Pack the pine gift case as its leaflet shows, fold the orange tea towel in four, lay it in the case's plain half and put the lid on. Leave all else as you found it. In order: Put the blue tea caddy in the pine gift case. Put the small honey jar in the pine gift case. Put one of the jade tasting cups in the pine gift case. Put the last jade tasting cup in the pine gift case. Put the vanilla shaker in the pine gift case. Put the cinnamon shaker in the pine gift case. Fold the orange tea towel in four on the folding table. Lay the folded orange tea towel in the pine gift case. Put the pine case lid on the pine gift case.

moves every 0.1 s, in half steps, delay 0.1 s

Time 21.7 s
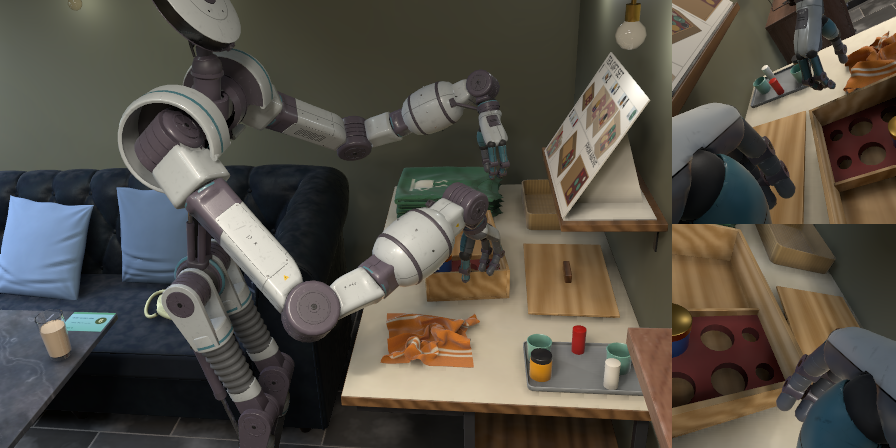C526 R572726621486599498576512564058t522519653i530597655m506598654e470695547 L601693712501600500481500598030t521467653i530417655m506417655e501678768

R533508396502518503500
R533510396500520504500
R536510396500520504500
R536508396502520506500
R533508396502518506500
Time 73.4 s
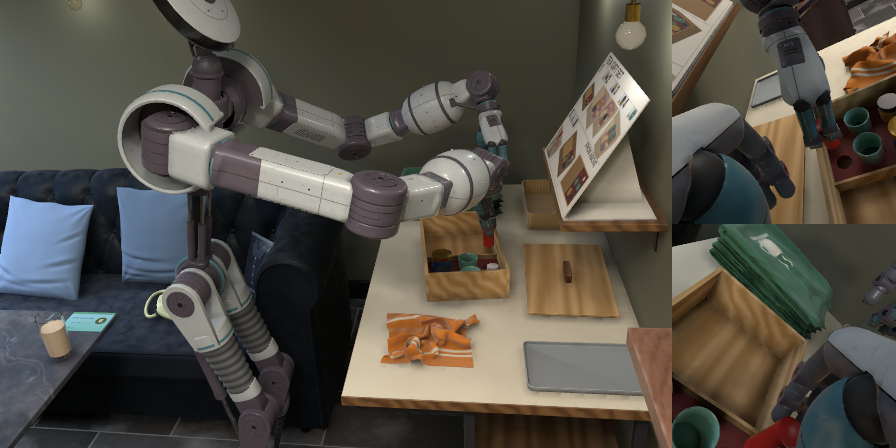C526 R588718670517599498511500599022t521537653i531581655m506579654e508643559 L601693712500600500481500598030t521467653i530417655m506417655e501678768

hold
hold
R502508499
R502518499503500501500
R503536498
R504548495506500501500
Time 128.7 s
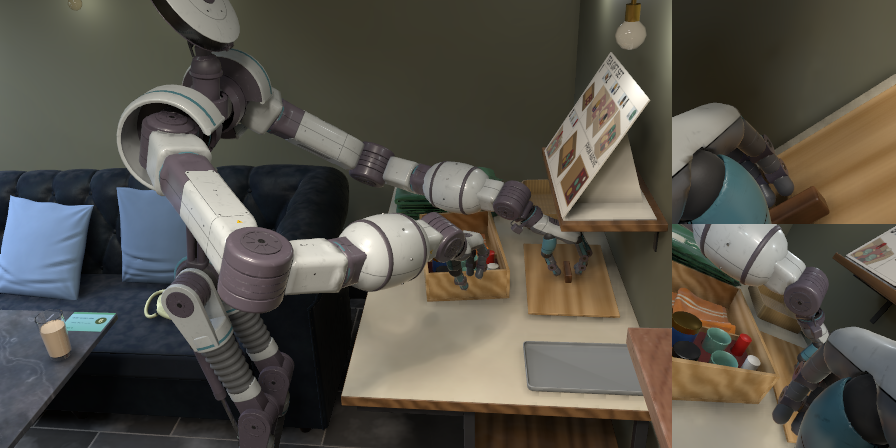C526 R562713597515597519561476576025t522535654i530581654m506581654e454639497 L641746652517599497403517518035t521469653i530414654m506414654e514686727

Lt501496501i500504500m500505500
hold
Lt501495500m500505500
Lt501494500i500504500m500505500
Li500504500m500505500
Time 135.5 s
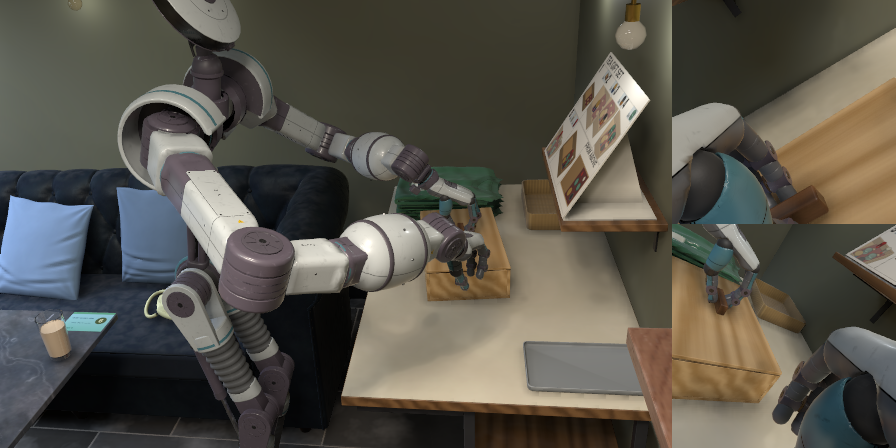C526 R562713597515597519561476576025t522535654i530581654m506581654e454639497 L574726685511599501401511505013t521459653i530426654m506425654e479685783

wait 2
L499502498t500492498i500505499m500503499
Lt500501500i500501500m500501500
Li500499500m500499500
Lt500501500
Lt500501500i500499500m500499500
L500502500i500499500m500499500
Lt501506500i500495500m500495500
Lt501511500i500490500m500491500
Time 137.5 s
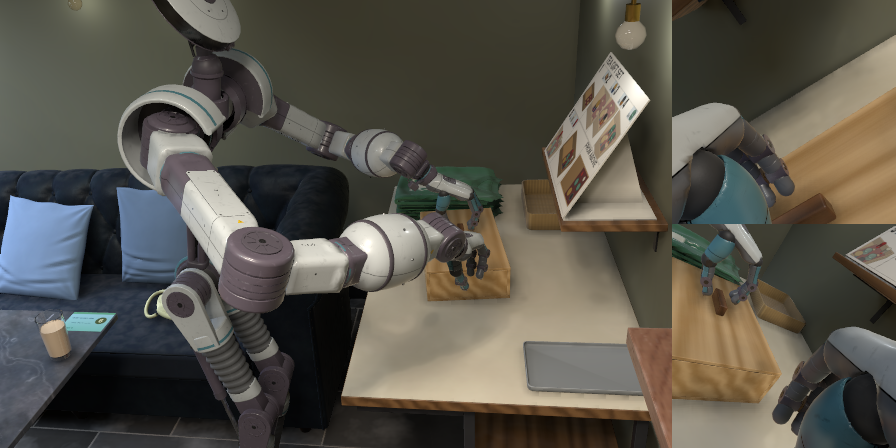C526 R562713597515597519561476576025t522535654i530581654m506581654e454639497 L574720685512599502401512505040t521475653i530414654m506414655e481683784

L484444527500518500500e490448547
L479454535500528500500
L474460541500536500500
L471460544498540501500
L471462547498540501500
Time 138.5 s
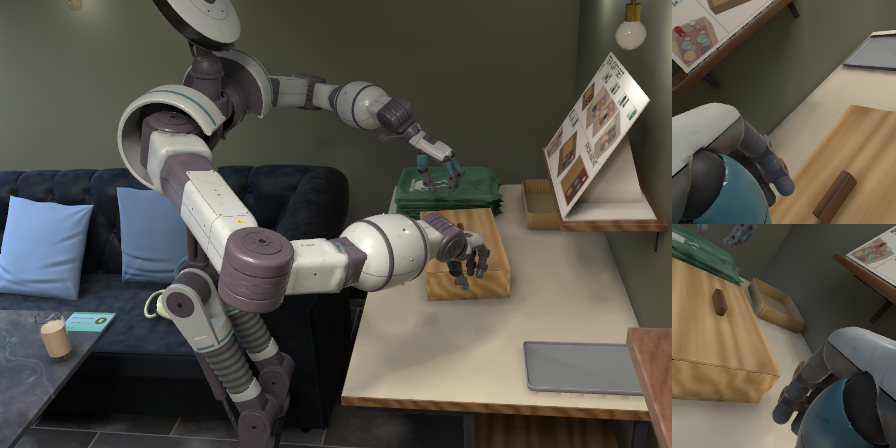C526 R562713597515597519561476576025t522535654i530581654m506581654e454639497 L562697702513599496416513553036t521470653i530414654m506414655e466645812

hold
hold
hold
hold
hold
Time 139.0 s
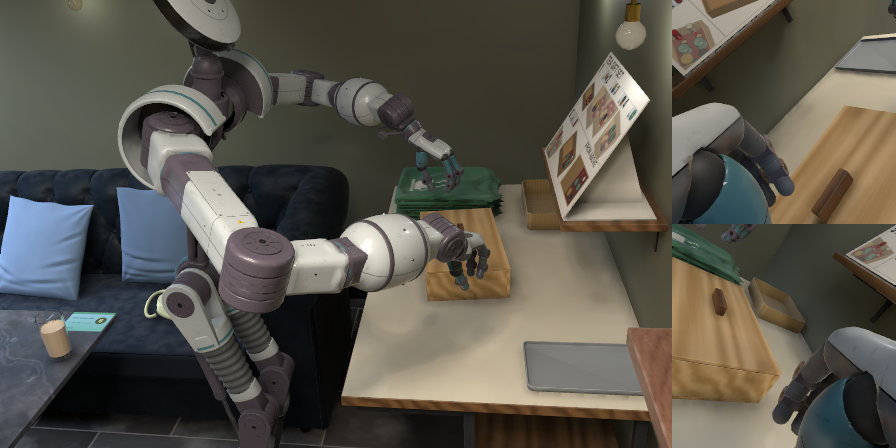C526 R562713597515597519561476576025t522535654i530581654m506581654e454639497 L562697702512599496417512554036t521470653i530414654m506414655e466645812

hold
hold
hold
hold
hold
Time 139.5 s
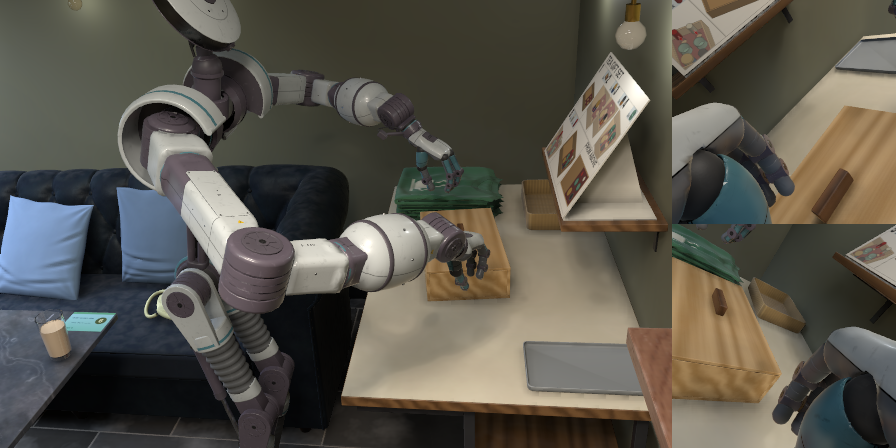C526 R562713597515597519561476576025t522535654i530581654m506581654e454639497 L562697702512599495417512554036t521470653i530414654m506414655e466645812

hold
hold
hold
hold
hold
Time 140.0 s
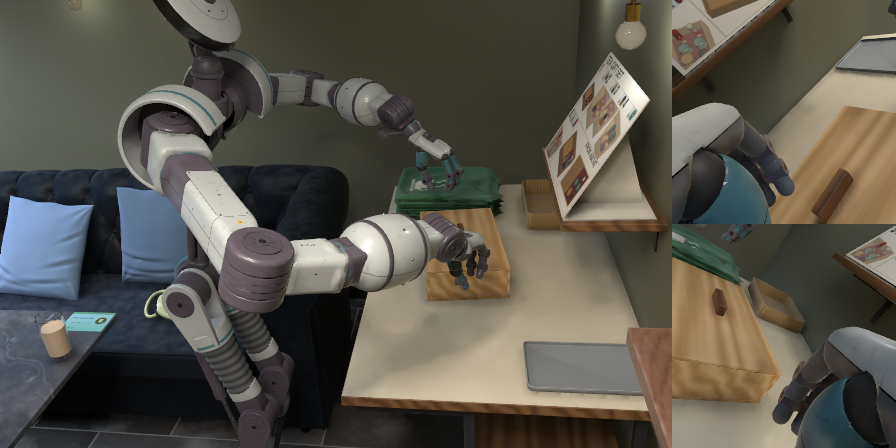C526 R562713597515597519561476576025t522535654i530581654m506581654e454639497 L562697702512599495417512554036t521470653i530414654m506414655e466645812

done
